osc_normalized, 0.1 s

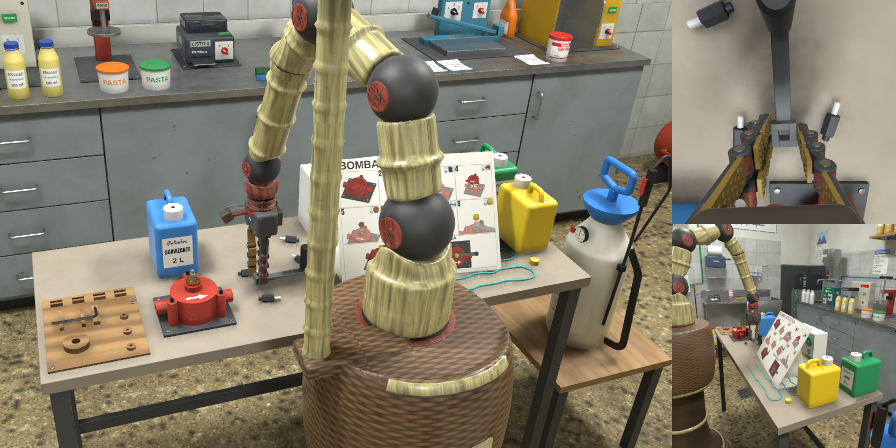R 481 157 38, 0 0 -100, -100 -8 0, 27. Base. Camera -930 528 1012, 81 -32 -50, -33 -94 6

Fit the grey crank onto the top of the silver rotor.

[-0.036, 0.099, 0.087, 0.000, 0.000, 0.000, 0.71, 0.000, 0.000, 0.000]
